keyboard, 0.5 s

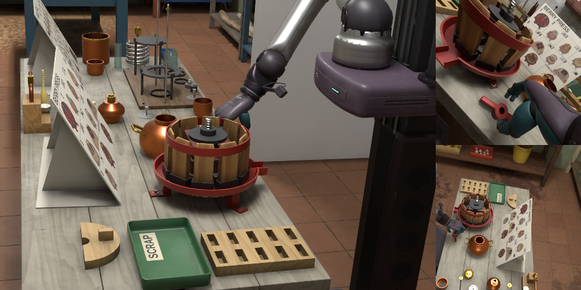R 77 752 1783, 0 100 0, -88 0 -47, 52, tips 16 12 124, 24 79 125, 6 80 125, -10 41 62, -22 39 56. Base. Camera 799, 2 39 92, 100 -6 0

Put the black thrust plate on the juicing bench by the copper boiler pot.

> a15 r100 s43 e15 x2 thumb -1 1 0 ring 0 0 2 little 0 0 1
